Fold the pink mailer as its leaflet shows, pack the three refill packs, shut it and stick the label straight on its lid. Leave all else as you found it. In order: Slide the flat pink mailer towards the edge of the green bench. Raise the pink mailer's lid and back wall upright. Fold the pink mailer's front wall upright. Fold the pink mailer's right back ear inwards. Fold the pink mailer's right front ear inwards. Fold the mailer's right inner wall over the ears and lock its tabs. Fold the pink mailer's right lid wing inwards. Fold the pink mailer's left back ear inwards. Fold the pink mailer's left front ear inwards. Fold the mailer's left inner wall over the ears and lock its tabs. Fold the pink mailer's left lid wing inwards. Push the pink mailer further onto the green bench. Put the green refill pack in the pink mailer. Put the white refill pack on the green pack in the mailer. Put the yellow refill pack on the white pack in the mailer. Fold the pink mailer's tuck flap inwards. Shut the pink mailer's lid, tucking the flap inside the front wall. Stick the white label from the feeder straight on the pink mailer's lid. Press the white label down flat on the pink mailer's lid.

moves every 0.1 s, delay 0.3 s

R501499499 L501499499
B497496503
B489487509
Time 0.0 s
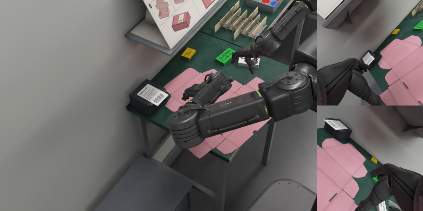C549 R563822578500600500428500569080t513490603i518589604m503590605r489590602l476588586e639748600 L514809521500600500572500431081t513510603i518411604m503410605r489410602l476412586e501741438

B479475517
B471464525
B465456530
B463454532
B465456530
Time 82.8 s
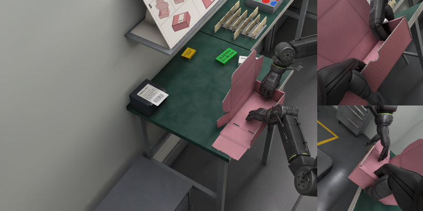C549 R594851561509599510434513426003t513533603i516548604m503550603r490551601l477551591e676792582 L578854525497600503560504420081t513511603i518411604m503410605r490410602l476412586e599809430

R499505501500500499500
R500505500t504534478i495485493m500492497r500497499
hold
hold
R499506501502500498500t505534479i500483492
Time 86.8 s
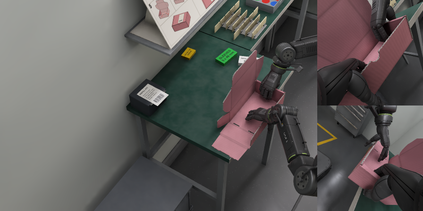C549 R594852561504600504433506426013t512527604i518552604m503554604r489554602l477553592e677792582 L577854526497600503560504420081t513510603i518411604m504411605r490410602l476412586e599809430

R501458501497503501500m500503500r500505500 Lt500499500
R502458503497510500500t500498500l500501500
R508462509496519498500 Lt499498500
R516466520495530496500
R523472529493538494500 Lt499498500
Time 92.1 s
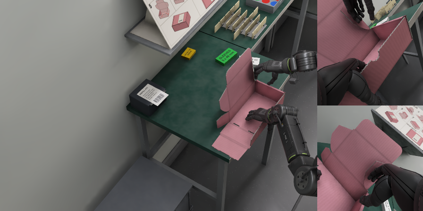C549 R584827562472596507413472541045t512511605i518567605m503571605r489568602l477570592e687804570 L577854525497600503560504420081t513510603i518411604m504410605r490410602l476412586e599808430

R514496496m500497500
R504499499
hold
hold
hold
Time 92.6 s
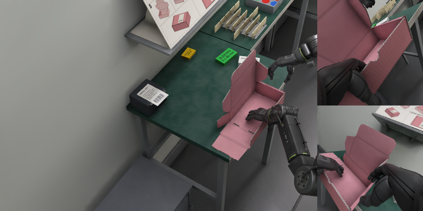C549 R597823559479595477407488534044t512511605i518567605m503569605r489568602l477570592e700794581 L577854525497600503560504420081t513510603i518411604m503410605r490410602l476412586e599808430

Lm501511503
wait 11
Lm501511502
Re498493507
R499500499e496482518
Re493471527
Re492466529
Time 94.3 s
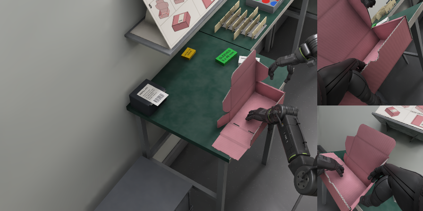C549 R598823559480595476407489534044t512511605i518567605m503568605r489568602l477570592e700794581 L577854525497600503560504420081t513510603i518411604m503410605r490410602l476412586e600809430

Re491465527
Re490465524
Re488465522 Lm502510503
R500500501e490472516
hold
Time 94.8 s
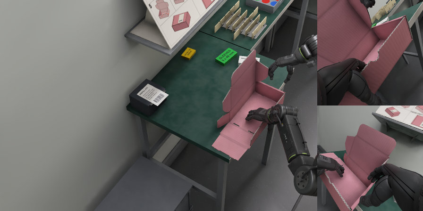C549 R597823559480595476407489534044t512511605i518567605m503568605r489568602l477570592e698784590 L577854525497600503560504420081t513510603i518411604m503411605r490410602l476412586e599809430

hold
hold
hold
R500500498500499499500 L502508497t500498501i500502501m501511503r500501500
R501500489503499496500 L502502493498499497500t500489501i500509501m500510501r500506500l500504502
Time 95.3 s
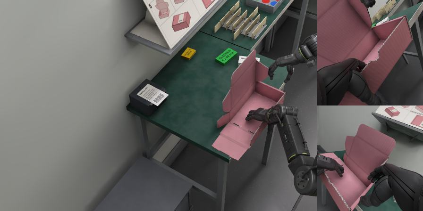C549 R598823559480595476407489534044t512511605i518567605m503568605r489568602l477570592e694774596 L577854525497600503560504420081t513510603i518411604m504410605r490410602l476412586e600808430

R502500480507499493500 L502495489499497498500t500484501i500514501m500513500r500512500l500509504
R499500473510499490500 L503485486500496500500i500512500r500512500
R495500471511499490500 L505474486502496501500t500489500i500511500m499512500r500512500l500505503e498497487
R488502471511498490500 L507460488504497503500t500494500i500504500m500511500r500511500l500507502
R483507474511497491500 L509453490505499504500t500495500i500505500m500505500r500505500l500509502
R476515480511496493500 L507454491506500504500i500503500m500505500r500504500
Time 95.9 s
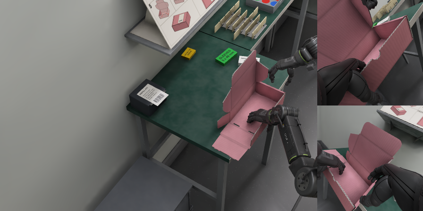C549 R598824555487597482406493532044t512511605i518567605m503568605r489568602l477570592e690776596 L578853523498600503562504422061t513496604i518424605m504421605r490421602l476420589e600808428

R473524487510495495500 L499461492507501502500t500491499i500504500m500501500
R472529499507494498500e473506487 L475473488508503497500t502474494i500512498m500506499
R474533508503494500500 L449482482510506492500t500497500i500503500m500502500
R479537513 L429491474510507486500t499509501i500497500
R485542511500498501500 L420496468510506481500
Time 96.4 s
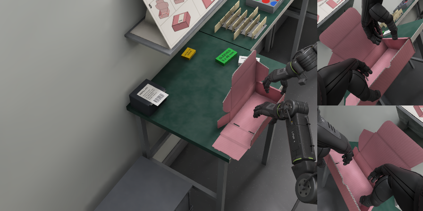C549 R590828545499600497404500528044t512511605i518567605m503568605r489568602l477570592e672781589 L580835519493599511564513424044t513488604i518432605m503431605r490431602l476430592e599806421

R492544507 L419502462510504474500
R497543504 L420507462510501470500
R500536502 L430512478511500471500
R501527502 L443517501512499474500
R501516501 L456524527512500479500
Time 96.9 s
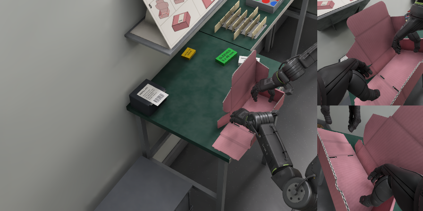C549 R581845549500600500403500522044t512511605i518567605m503568605r489568602l477570592e667785584 L554832509515596522559509420043t512488604i518433605m503433605r490432602l476430592e583790409

R502508502500500500500 L462530542512500483500
L472527541509500488500
Ri499501500 L485517528
Rt500502500
Ri499502500
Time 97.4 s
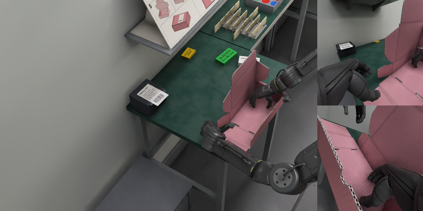C549 R581853549500600500403500522044t512510604i518567605m503568605r489568602l477570592e667789581 L530839510549579537560500420044t512489604i518432605m503433605r490432602l476430592e575790426

hold
Rt501503500i499502500
Rm500500501
hold
Ri499502501 L501500501
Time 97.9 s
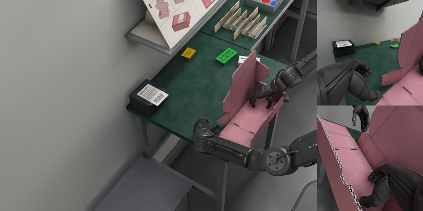C549 R581853549500600500402500522045t512510604i518567605m503568605r489568602l477570592e667789581 L526844517553574541560500420044t512489604i518432605m503433605r490432602l476430592e574790440

Ri500502501 L501500501
Rt501504500
Ri500503500
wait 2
L513504510
Rm500500501 L524507517
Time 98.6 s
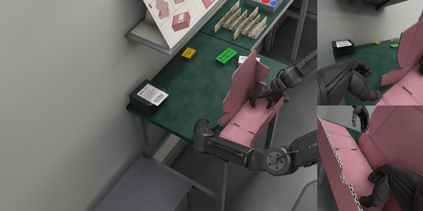C549 R581853549499600500402499522045t513510604i517567605m503568605r489568602l477570592e667789581 L527844517553574540560500420044t512489604i518432605m503433605r490432602l476430592e574790440

Rt501505500 L531508515
Rt501505501 L530505504499500501500
L527500491497500504500
L526497482493500509500
L529496481490500513500
Rt501505500 L534496485488501516500
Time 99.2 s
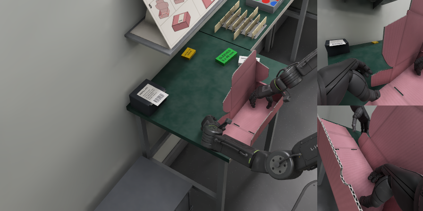C549 R581853549499600500402499522045t513510604i517568605m504568605r489568602l477570592e667789581 L535846521553575540560500420044t512489604i518432605m503433605r490432602l476430592e577794436

Rm499501501 L537495495487502520500
Rt501506499i501500500 L538495504486503525500i500501500
L536495515486504529500
L532497523489504532500i501502500
Ri501499501 L525499529494503530500
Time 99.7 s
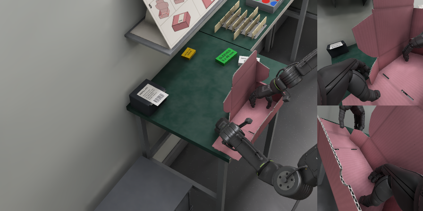C549 R581853549500600500402500522045t513510605i517569605m504568605r489568602l477570592e667789581 L547845514537589528560501420044t512489604i517431605m503433605r490432602l476430592e579792419

L518502532500501526500
Ri500498501 L509504533505496520500
Rt501506500i500498500 L503505532508492514500
L499504523507492508500i500499500
L499503513m500498500
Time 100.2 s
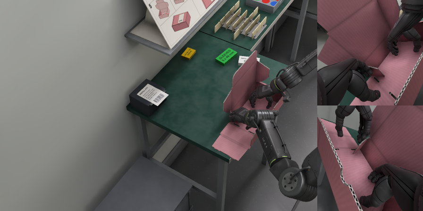C549 R581853549499600500402499522045t513511604i518569606m503567605r489568602l477570592e667789581 L558844522497599515554514417043t512489604i518434605m503433605r490432602l476430592e586799423

Ri500497500 Lm500497500
Rt500505500 Lm500496501
Ri500496499
L499501499m500495501r499499500
Ri500496499m500500501 L499498488496503497500
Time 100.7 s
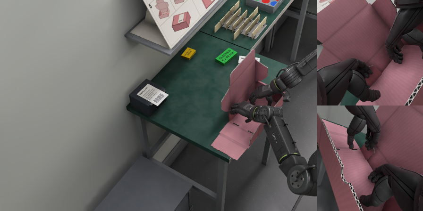C549 R581853549499600500402499522044t513512604i518570606m503568605r489568602l477570592e667789581 L559845531483596522558528423042t512489604i518433605m503435605r490432602l476430592e594806430

Rt500504500i500500501 L498496476492505494500m501495500
Ri500502500 L492495464492502494500e479479472
Ri500502500m500500501 L484497458494497496500r501500500
Rt499504500 L477499451498493498500m499500500
Rm501500501 L477499447501491500500m499502500
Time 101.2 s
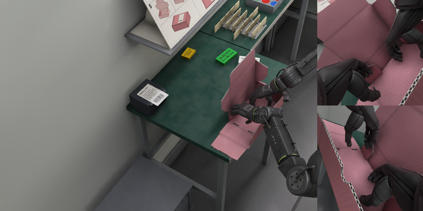C549 R581853549499600500402499522042t513512604i518566605m503568605r489568602l477570592e667789581 L559845528486597519557524421044t512489604i518433605m503431606r489431602l476430592e592804427

L491499450502492501500m500503500
Rt499503500 L508500457501493502500
Rm501499501 L520500469500495501500m500501500
L525501481500496501500
L527501499
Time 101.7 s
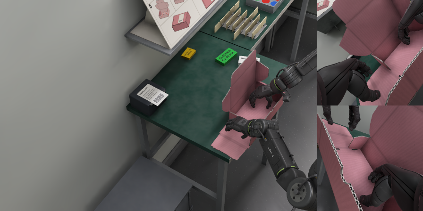C549 R581853549500600500403500522043t513512604i518567605m503568605r489568602l477570592e667789581 L552844507487598516563520425044t512489604i518433605m503431605r490431602l476430592e590796411

Rt498503500 L527501515
L517500523499500499500
L504500525
L489500524498500498500
Rt498502500 L480500524497500498500
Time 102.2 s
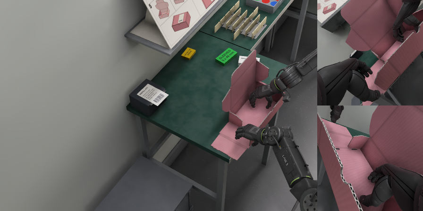C549 R581853549500600500403500522043t513512604i518567605m503568605r489568602l477570592e667789581 L561844501485598516567522429044t512489604i518433605m503432605r490431602l476430592e597797404

L480501527496500496500e481503532
Rm500499501 L485501530495499495500t501499500e483503536
Rt497502500 L495501533495498495500e488506540
L504501534495496495500t501497500
L512502532494496494500
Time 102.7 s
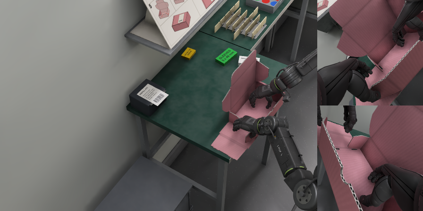C549 R581853549500600500403500523043t513512604i518567605m503568605r489568602l477570592e667789581 L558844511488599512568517428046t512491604i518433605m503432605r490431602l476430592e594801415

L519502529494497494500t501496500
Rm501499501 L525502523495498495500i500499500
L528502516496499496500
L521501509
Lt502500501
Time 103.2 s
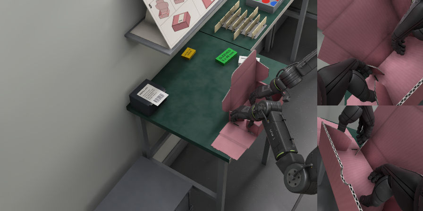C549 R581853549500600500403500522044t513511604i518567605m503568605r489568602l477570592e667789581 L559845523495600505571507430045t512490604i518433605m503432605r490431602l476430592e591804432

Lt502501501
Rt497502500 Lt502502500
L501500500t501502500
L499500499t501504500i500499500m500499500r500499500l501499500
Rt496502500 L490499494501500501500t500510500i500493501m500492500r500493500l500494499
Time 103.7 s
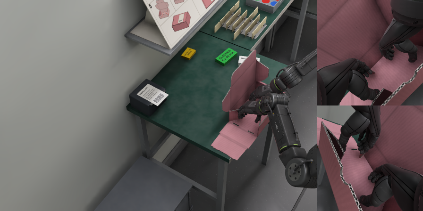C549 R581853549500600500403500523044t513511604i518567605m503568605r489568602l477570592e667789581 L567846528500600500572500431042t513487605i518432605m503432605r490431602l476430592e594807437

L478498486503500502500t500518499i500488500m500486499r500488500l500490498
L471497474506502502500t500524497i500481499m500483500r500485500l500487496
L469495464508505500500t500524494m500485500r500485500l500489495
L472491457507509488500t500518493i500490498l500493496e474469450
Rt496501500 L473484455506512475500t499502499i500497499e464457454
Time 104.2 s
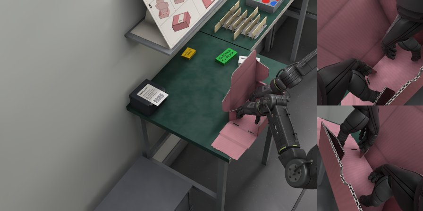C549 R581853549499600500403500523043t513511604i518567605m503568605r489568602l477570592e667789581 L564846527499600502572502431058t513496605i518426606m503425605r490425602l476424591e593806435

L475479453504514464500t499494503e461452463
L477475453505516460500t500492504e469458473
L483480453512519471500t500495502
L487487453520520487500
L492498451529521504500
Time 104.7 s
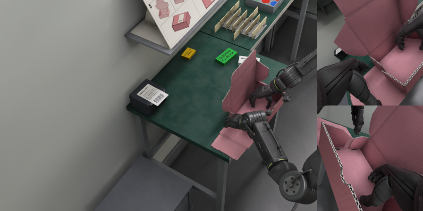C549 R581853549500600500403500523044t513511605i518567605m503568605r489568602l477570592e667789581 L553842510521597509563494422081t513516601i518410604m503410605r490410602l477415587e582793417

Rm501500501 L495507450534520515500
Rt496502500 L500514452537520520500
L506519456538517522500
Rt496501500 L517526461534507525500
L528534466528494527500
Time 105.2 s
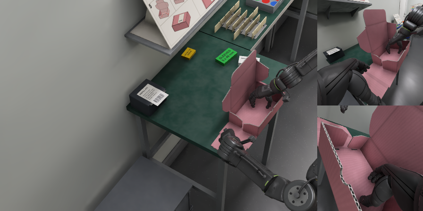C549 R581853549500600500403500523044t513511605i518567605m503567605r489568602l477570592e667789581 L549836492543587521538503408081t513511603i518410604m503410605r490410602l477415587e584786402

L534546472522481527500
L532557478518473526500
Rm501500501 L521568492513472520500
Rm501500501 L509572506508475514500
L500556518505482508500
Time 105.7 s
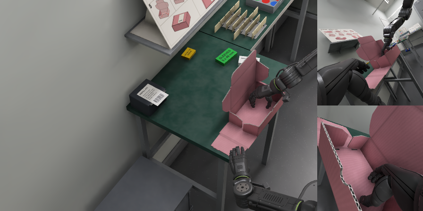C549 R581853549500600500403500523043t513511605i518567605m503567605r489568602l477570592e667789581 L554848474512578562516560422081t513511603i518410604m503410605r490410602l477414587e609798397

L496533524502489504500
Rt496500500 L493512525
Rt496500500 L491503523
L493500517
hold
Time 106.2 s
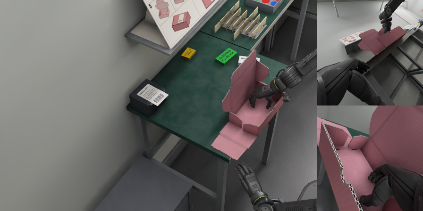C549 R581853549500600500403500523043t513511605i518567605m503568605r489568602l477570592e667789581 L556871476474567570525575438081t513511603i518410604m503410605r490410602l477414587e625812418

L499499504500500500500
hold
Lr499499499
L500500501r499498499
hold
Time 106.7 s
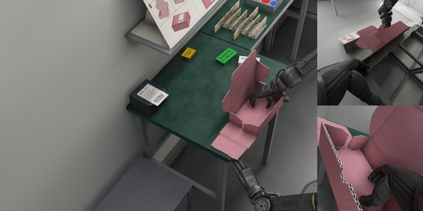C549 R581853549500600500403500523043t513511605i518567605m503568605r489568602l477570592e666789581 L554872482473567569525574438081t513511603i518410604m503410605r490411603l477413586e623813422

Rt496499499 Lr499497499
Lr498497499
hold
Lr498497499
Rt496500500 Lr498496499
hold
Rt496500501
